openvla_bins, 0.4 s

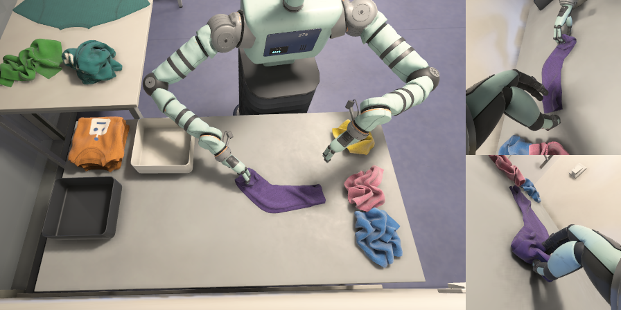R 41 85 1084, 28 62 73, 65 44 -62, 13, tips 14 32 101, 18 54 104, 3 60 104. L 337 -8 958, 10 38 92, 79 -59 16, 39, tips 12 -14 104, 18 -65 105, 3 -65 105. Base. Camera 1797, -3 -42 -91

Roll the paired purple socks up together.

130 130 127 124 132 126 23 128 126 129 128 127 128 128 127 128 128 128 128 128 128 128 122 128 128 128 128 128 128 128 128 128 128 128 128
